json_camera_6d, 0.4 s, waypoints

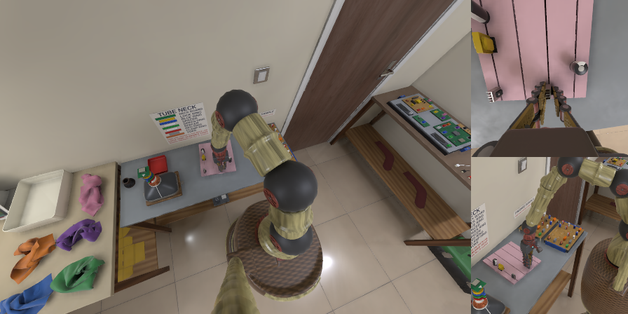R -87 71 1060, 0 49 87, 98 -15 9, 15. Camera 1001, 0 -48 -88
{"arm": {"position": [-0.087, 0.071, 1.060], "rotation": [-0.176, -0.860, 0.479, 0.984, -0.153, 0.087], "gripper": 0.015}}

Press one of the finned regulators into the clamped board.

{"arm": {"position": [-0.083, 0.045, 1.015], "rotation": [-0.137, -0.867, 0.480, 0.991, -0.119, 0.068], "gripper": 0.000}}
